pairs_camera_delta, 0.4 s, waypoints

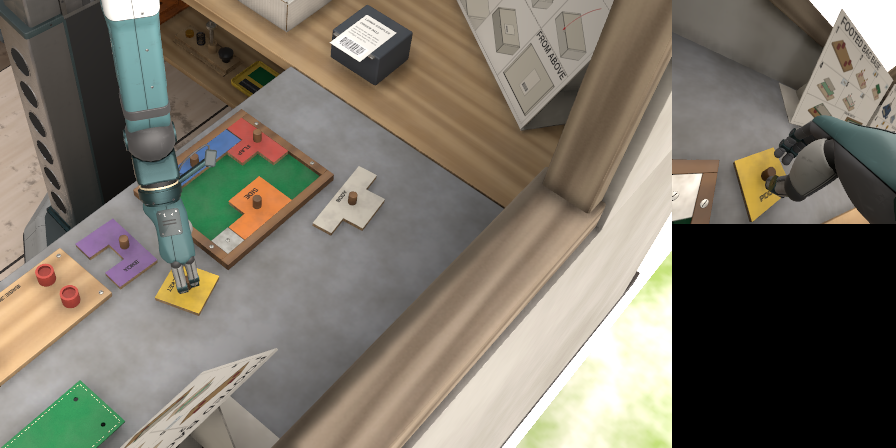R -241 75 1492, -1 57 82, 21 81 -55, 27, tips 15 26 125, 24 67 125, 7 67 125. Base. Camera 1311, 7 -60 -80

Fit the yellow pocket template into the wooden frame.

position x=-1 y=+14 z=+18 rotation rx=-0.1 ry=+0.0 rz=+0.0 grip=-8 thumb thumb_x=+0 thumb_y=+7 thumb_z=+0 index index_x=+0 index_y=-5 index_z=+0 middle middle_x=+0 middle_y=-5 middle_z=+0 | base forward=+0 left=+0 turn_left=+0.0
